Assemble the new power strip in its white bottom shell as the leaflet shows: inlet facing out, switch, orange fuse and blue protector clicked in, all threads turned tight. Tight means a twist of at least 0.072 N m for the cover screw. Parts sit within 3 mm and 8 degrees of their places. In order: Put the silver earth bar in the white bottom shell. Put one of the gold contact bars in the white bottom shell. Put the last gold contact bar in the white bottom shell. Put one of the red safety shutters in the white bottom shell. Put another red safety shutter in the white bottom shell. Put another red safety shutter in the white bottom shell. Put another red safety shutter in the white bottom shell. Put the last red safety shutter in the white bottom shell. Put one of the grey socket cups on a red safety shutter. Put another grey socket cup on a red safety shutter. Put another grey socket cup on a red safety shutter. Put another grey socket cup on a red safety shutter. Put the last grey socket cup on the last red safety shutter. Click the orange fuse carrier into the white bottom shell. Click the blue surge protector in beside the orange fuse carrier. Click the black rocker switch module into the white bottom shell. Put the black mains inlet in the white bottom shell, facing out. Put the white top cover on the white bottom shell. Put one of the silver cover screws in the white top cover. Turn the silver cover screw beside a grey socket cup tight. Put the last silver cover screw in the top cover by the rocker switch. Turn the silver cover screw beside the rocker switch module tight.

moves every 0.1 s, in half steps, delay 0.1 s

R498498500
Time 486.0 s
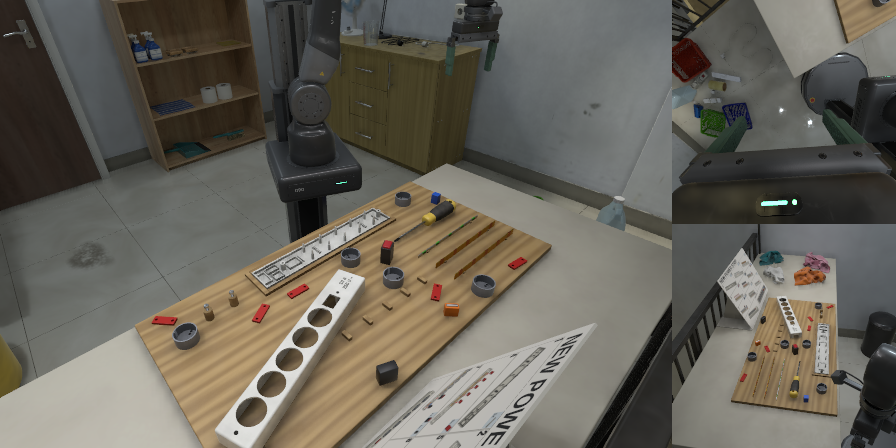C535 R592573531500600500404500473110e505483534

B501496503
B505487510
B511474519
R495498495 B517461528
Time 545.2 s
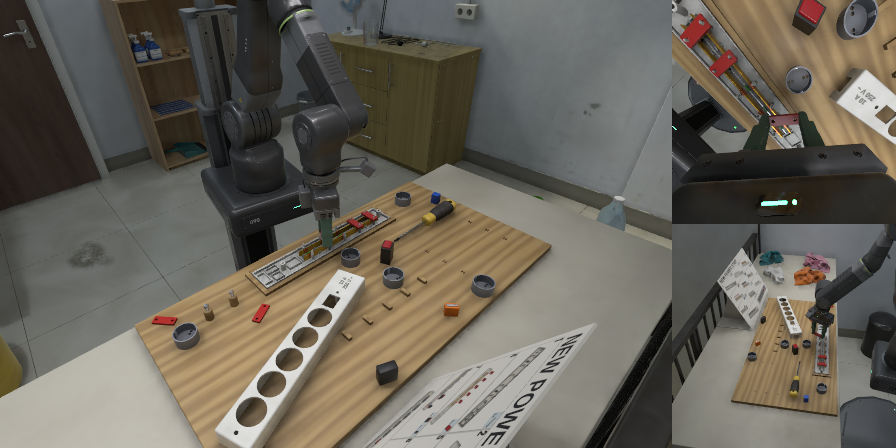C535 R495623417500600499531499405041e473488464

R537512574502434501500
R523520547502452501500
R509522519501472498500
R500514504501488498500
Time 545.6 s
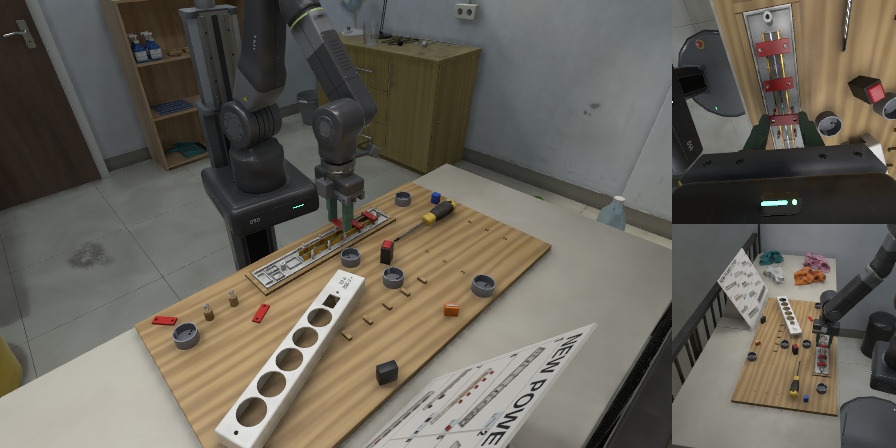C535 R500626427500600500562500422041e476487468

R500504500
hold
R499500502500500500500
hold
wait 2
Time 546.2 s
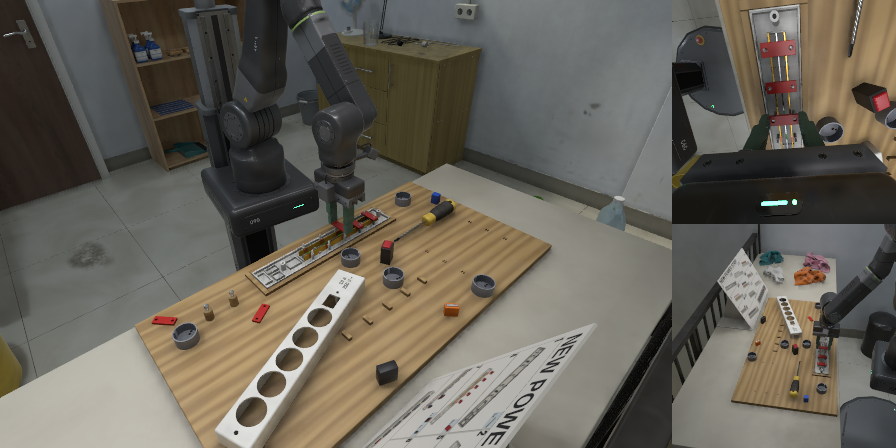C535 R500627427501600500565500424041e478488467

hold
hold
R498500499
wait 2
R498498499
hold
R500500500
R500504500
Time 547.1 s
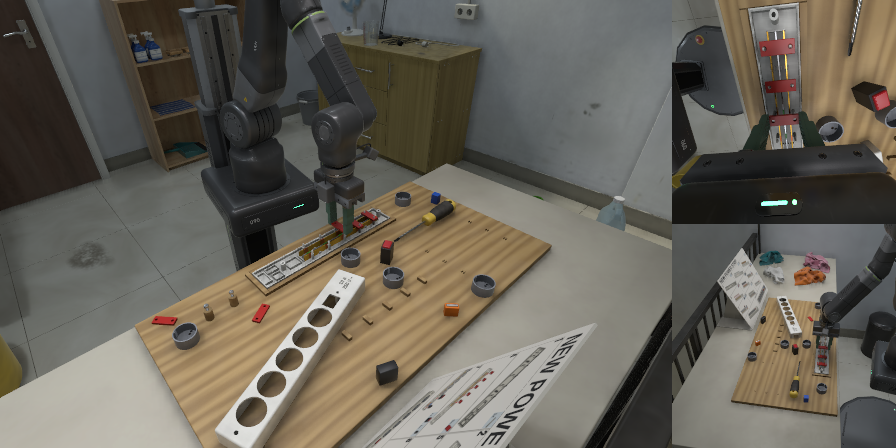C535 R500627427501600500565500424041e478488467

R498508499
R497510501
R497510501
R500510500
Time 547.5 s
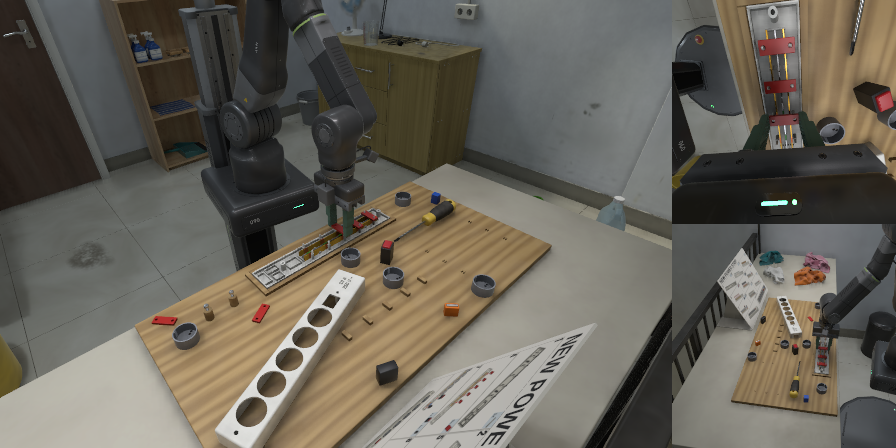C535 R500629427500600500565500424041e479489465

R500508500
R499504502
hold
hold
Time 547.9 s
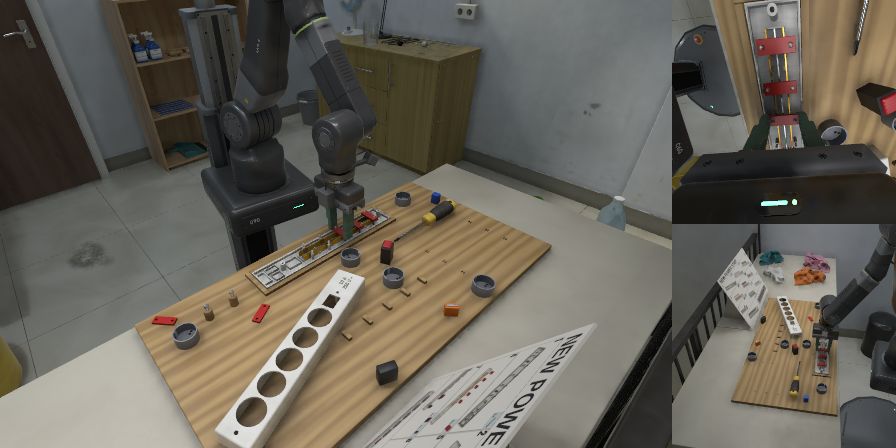C535 R500631427501600500565500424041e480490464

R498500499500500500510
R498500499500500500509
hold
R499500502
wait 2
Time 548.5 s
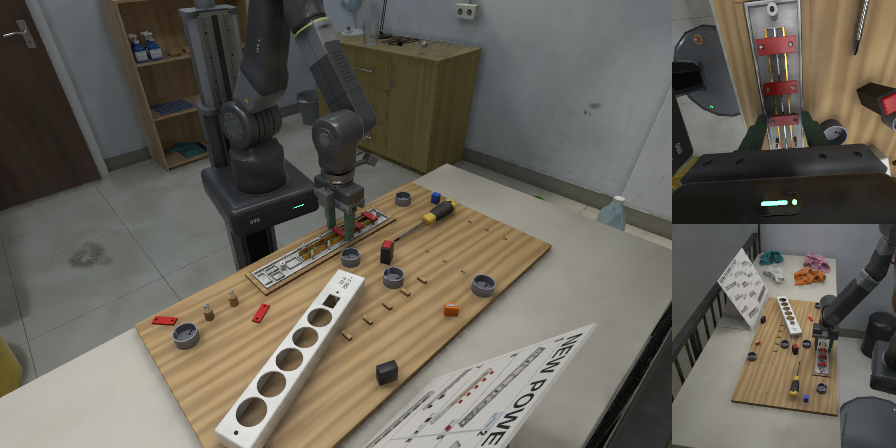C535 R500631427500600500565500424050e480490464

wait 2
R498484499500504500500
R495468496500514500500
R481466474500544500500
R466476450500572500476
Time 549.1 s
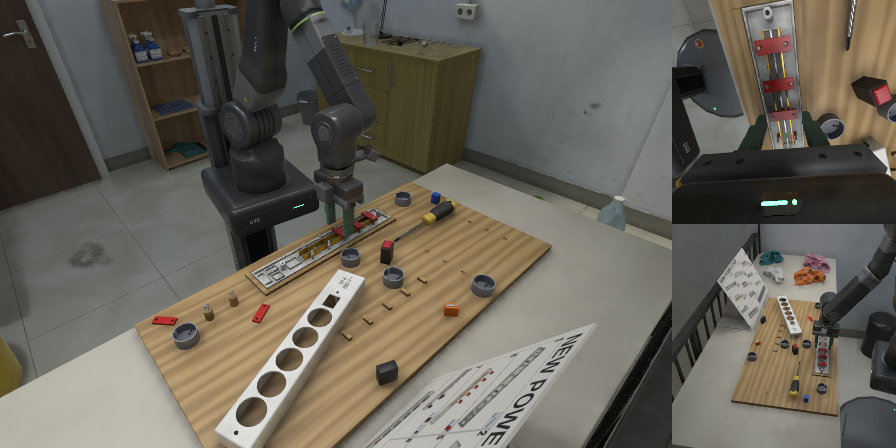C535 R499626425501600500552500415050e476488466

R450486430500586500500
R445492418500590500500
R444498420499594502500
R449500427499596502500
